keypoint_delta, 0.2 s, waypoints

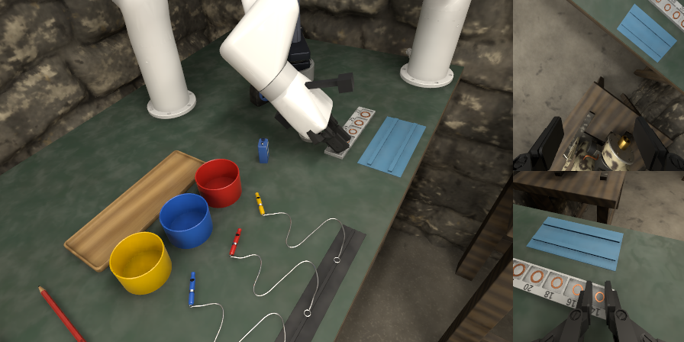R 123 436 536, 68 71 -21, -30 0 -95, 17. L 423 241 415, -15 99 -7, -5 7 100, 89. Camera 470, -6 69 72, 100 9 0

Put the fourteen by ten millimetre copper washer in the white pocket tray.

R500491500
